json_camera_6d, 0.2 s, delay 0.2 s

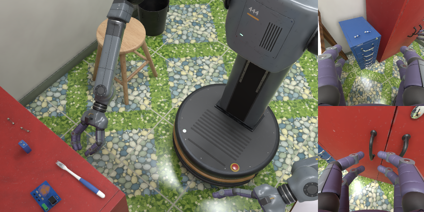R -320 185 1382, -36 93 2, -92 -35 19, 34, tips 22 -26 176, 22 27 176, -22 28 176, -22 -28 176. L 230 366 1035, -81 51 28, -35 -81 48, 151, tips 22 88 176, 22 -88 176, -22 -88 176, -22 88 176. Camera 1865, 3 -52 -85
{"right": {"position": [-0.320, 0.185, 1.382], "rotation": [-0.181, -0.049, -0.982, -0.917, -0.353, 0.186], "gripper": 0.034, "thumb": [0.022, -0.026, 0.176], "index": [0.022, 0.027, 0.176], "middle": [-0.022, 0.028, 0.176], "ring": [-0.022, -0.028, 0.176]}, "left": {"position": [0.230, 0.366, 1.035], "rotation": [-0.473, -0.288, -0.833, -0.347, -0.808, 0.476], "gripper": 0.151, "thumb": [0.022, 0.088, 0.176], "index": [0.022, -0.088, 0.176], "middle": [-0.022, -0.088, 0.176], "ring": [-0.022, 0.088, 0.176]}}

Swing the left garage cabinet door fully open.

{"right": {"position": [-0.334, 0.223, 1.383], "rotation": [-0.168, -0.047, -0.985, -0.920, -0.351, 0.174], "gripper": 0.018, "thumb": [0.022, -0.020, 0.175], "index": [0.022, 0.019, 0.174], "middle": [-0.022, 0.021, 0.175], "ring": [-0.022, -0.021, 0.175]}, "left": {"position": [0.230, 0.366, 1.035], "rotation": [-0.473, -0.288, -0.833, -0.347, -0.808, 0.476], "gripper": 0.151, "thumb": [0.022, 0.088, 0.176], "index": [0.022, -0.088, 0.176], "middle": [-0.022, -0.088, 0.176], "ring": [-0.022, 0.088, 0.176]}}
